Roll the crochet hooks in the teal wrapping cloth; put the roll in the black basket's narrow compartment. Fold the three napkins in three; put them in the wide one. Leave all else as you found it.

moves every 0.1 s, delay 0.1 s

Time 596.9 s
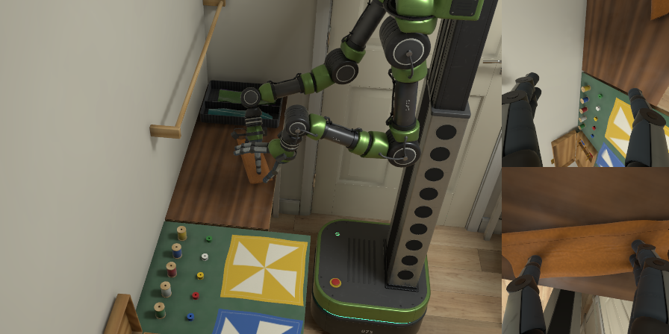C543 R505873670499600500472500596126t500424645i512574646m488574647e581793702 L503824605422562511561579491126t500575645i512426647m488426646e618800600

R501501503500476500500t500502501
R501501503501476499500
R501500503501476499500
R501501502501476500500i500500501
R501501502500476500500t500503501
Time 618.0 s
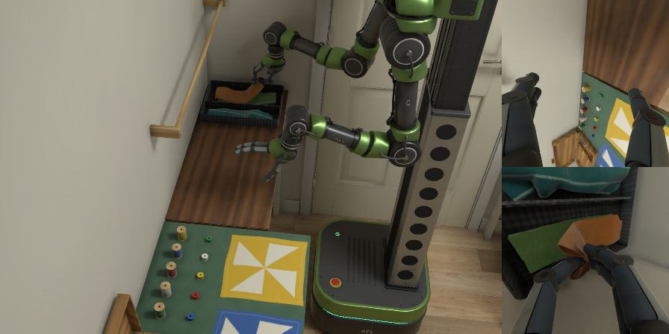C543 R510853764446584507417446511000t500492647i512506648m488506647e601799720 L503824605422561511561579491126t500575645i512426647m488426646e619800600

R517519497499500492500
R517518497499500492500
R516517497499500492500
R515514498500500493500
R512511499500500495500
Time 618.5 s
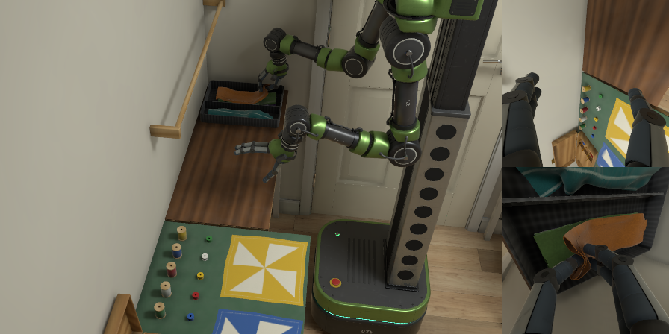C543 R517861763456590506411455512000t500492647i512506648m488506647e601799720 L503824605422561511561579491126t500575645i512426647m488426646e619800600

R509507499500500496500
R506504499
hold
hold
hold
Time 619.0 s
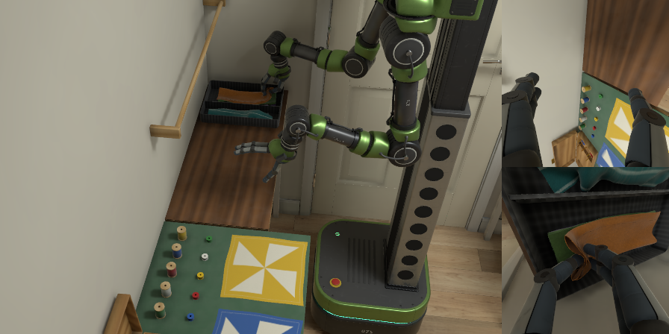C543 R520863762460591506409459512000t500492647i512506648m488506647e602799720 L503824605422561511561579491126t500575645i512426647m488426646e619800600

hold
Rt500514493i500488494m500489495
Rt500503497i500499497m500499498
Rt500490499i500511498m500511499
Rt500486499i500514498m500514499
Rt500485500i500515500m500515500
Rt500492500i500508500m500508500
Rm500503500
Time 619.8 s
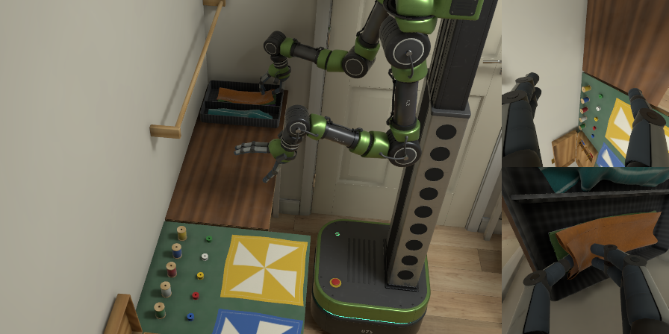C543 R520863762460591506409460512024t500479645i512520646m488520646e601799720 L503824605422561511561579491126t500575645i512426647m488426646e619800600

hold
R502499499t500501500
hold
R503498499
hold
R503497500
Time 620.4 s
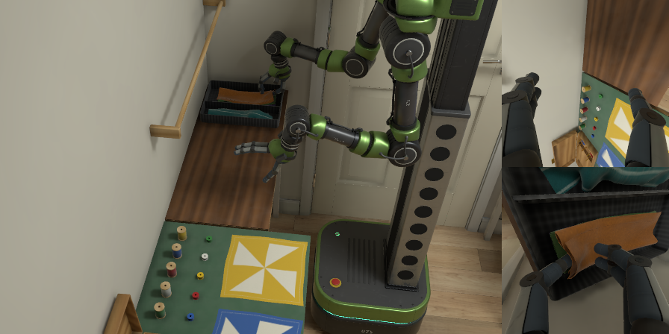C543 R520863762460591506409459512026t500478645i512521646m488521646e602799720 L503824605422561511561579491126t500575645i512426647m488426646e619800600

R503497500
R503496500
R504495499
R505493499
R508491499
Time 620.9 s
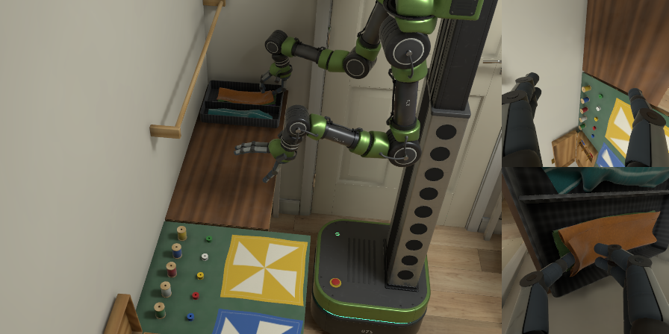C543 R521862762460591506409459512026t500478645i512521646m488521646e603800719 L503824605422561511561579491126t500575645i512426647m488426646e619800600

R510489499
R511487498
R511484498
R511481498
R509479499500500501500
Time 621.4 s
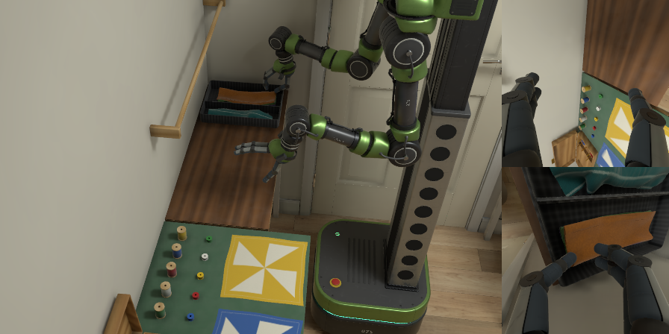C543 R525856762460591506409459512026t500478645i512521646m488521646e606800717 L503824605422561511561579491126t500575645i512426647m488426646e619800600

R506482499
R503488500
R501494500
hold
hold
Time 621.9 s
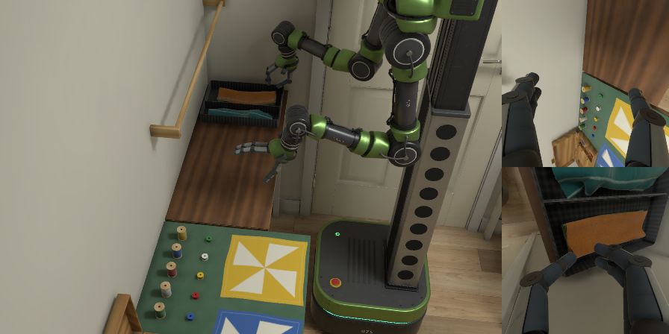C543 R526852762459591506410459512026t500478645i512521646m488521646e608800717 L503824605422561511561579491126t500575645i512426647m488426646e619800600

hold
R501497497500500501500t500495500i500505500m500504500
R501494495500500502500t500486500i500513500m500513500
R500490491501500504500t500479500i500520500m500521500
R500486488501500506500t500475500i500525500m500525500
R500482484501500507500t500474500i500527500m500527500
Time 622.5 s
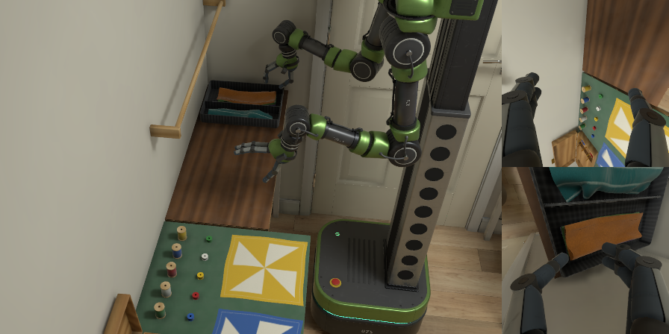C543 R526849759456590506411455512065t500458646i512540647m488540647e610801716 L503824605422561511561579491126t500575645i512426647m488426646e619800600

R500480482501500508500t500476500i500527500m500527500
R499479481501500508500t500478500i500521500m500521500
R499481480501500507500m500513500
R498481479501500507500t500490499i500509499m500509499
R499482478500500507500i500505500
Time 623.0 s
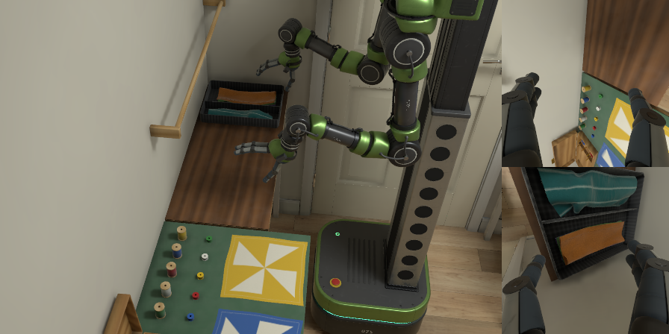C543 R525841752447584508416446511126t500427646i512571647m488571647e616801712 L503824605422561511561579491126t500575645i512426647m488426646e619800600

R499482477500500507500
R499483477500500506500m500501500
R498484476501500506500
R498485476501500506500
R498486475501500505500
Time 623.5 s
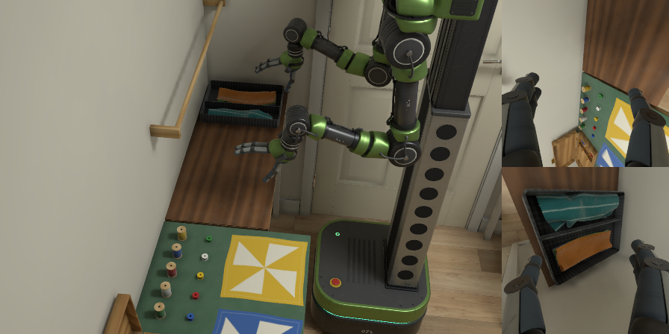C543 R524834742440579509421439511126t500425645i512574647m488574646e621802709 L503824605422561511561579491126t500575645i512426647m488426646e619800600

R498487474500500505500
R498488474500500504500
R498488474500499504500
R498488473500499504500
R498488473500500504500
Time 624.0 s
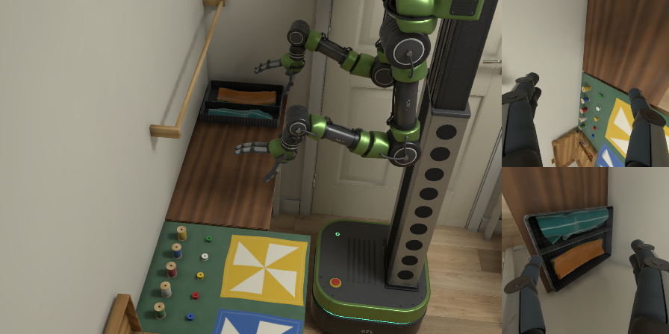C543 R522829732435576509425435510126t500425645i512574647m488574646e625801708 L503824605422561511561579491126t500575645i512426647m488426646e618800600

R498488473500500504500
R498488474500500504500
R498488474500500504500
R498489474500500504500
R498489475500499504500
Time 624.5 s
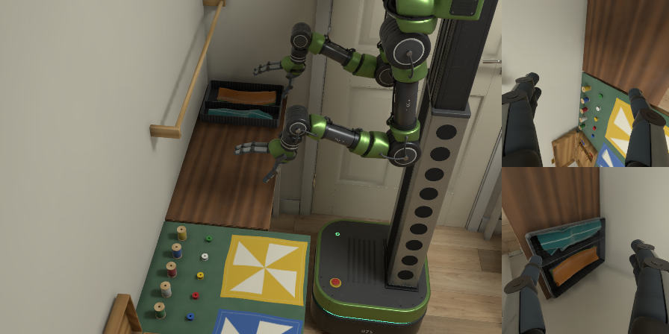C543 R521825721431572510429431510126t500425645i512574647m488574646e627801709 L503824605422561511561579491126t500575645i512426647m488426646e618800600

R499490478500499504500
R500493483
R500495488500500502500
hold
hold
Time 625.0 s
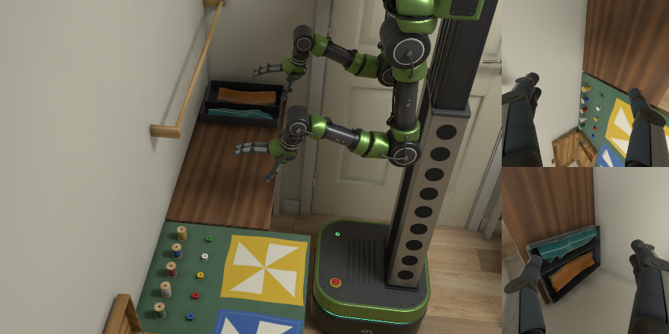C543 R520822714429570510431428510126t500425645i512574647m488574646e628801710 L503824605422561511561579491126t500575645i512426647m488426646e618800600

R501499499
hold
hold
hold
R501499500
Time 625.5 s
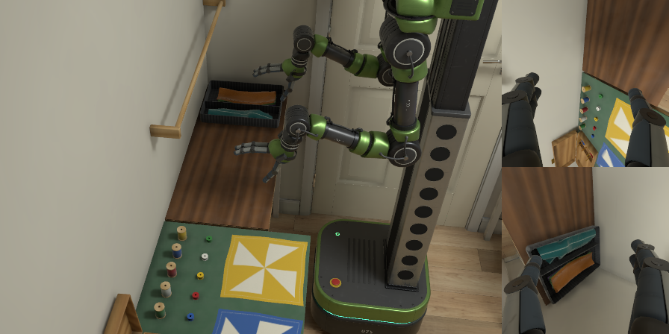C543 R520822714429569510431428510126t500425645i512574647m488574646e628801710 L503824605422561511561579491126t500575645i512426647m488426646e618800600

hold
hold
hold
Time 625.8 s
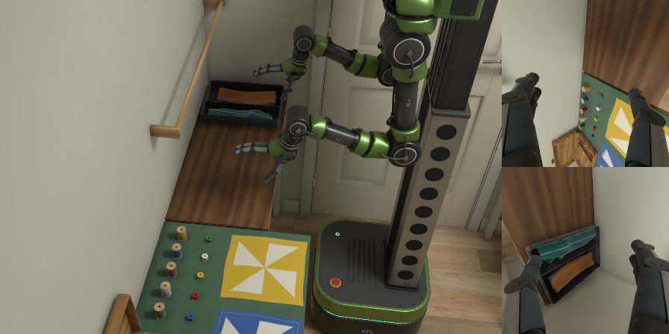C543 R520822714429569510431428510126t500425645i512574647m488574646e628801710 L503824605422561511561579491126t500575645i512426647m488426646e618800600

hold
hold
hold
hold
hold
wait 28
done
